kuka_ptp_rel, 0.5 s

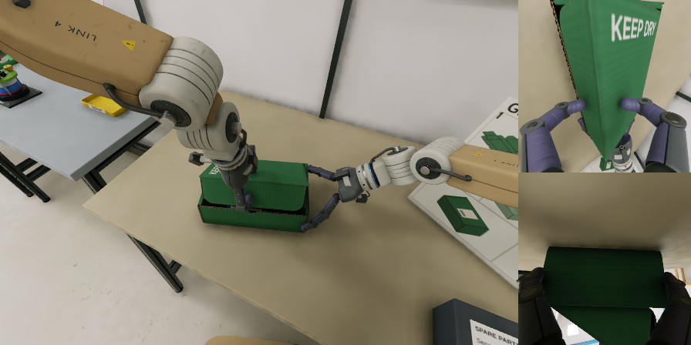R joints 78 25 -105 64 -25 36 -37, 483 -60 837, 0 81 -59, -100 0 0, 126, tips 0 -91 135, 0 90 136. L joints 117 7 -120 106 -50 -4 6, 439 62 926, 35 -18 -92, 94 -1 35, 47, tips 0 30 130, 0 -34 132. Torso joints 474. Base. Head 7 48. Camera 103 8 1342, 66 8 -74, 11 -99 0

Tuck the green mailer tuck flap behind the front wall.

R: PTP_REL {A1 -0.11, A2 -0.08, A3 -0.05, A4 -0.18, A5 0.07, A6 0.06, A7 -0.06}
R: GRIP(126.0)
L: PTP_REL {A1 -1.45, A2 -1.31, A3 -2.18, A4 1.77, A5 1.74, A6 -4.18, A7 2.30}
L: GRIP(28.6)
L: SET_index({index_x 0.0, index_y -0.9, index_z 0.8})
SET_torso({t1 0.9})
